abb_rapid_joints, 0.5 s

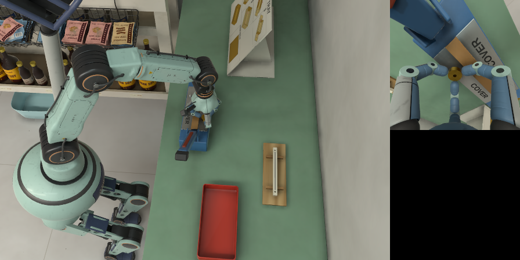R joints -22 13 97 -6 59 -81, 438 168 80, 0 -1 -100, -25 97 -1, 30, tips 0 -23 132, 20 11 133, -20 11 132. Torso joints 144. Base. Camera 512 -677 1334, -7 53 -84, 100 8 -4
MoveAbsJ [-21.7,13.3,96.7,-5.6,59.4,-80.5], vmax, fine, tool0;
g_MoveTo 29.9;
Set_thumb [0.0,-23.2,132.2];
Set_index [20.2,11.0,132.6];
Set_middle [-20.1,10.7,132.3];
Set_torso [143.7];
Set_base [0.0,0.0,0.0];

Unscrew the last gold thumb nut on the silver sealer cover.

MoveAbsJ [-21.6,13.4,96.5,-5.4,59.6,-16.4], vmax, fine, tool0;
g_MoveTo 30.3;
Set_thumb [0.0,-23.5,132.7];
Set_index [20.2,12.0,132.6];
Set_middle [-20.2,10.9,132.2];
Set_base [-0.1,0.0,0.0];
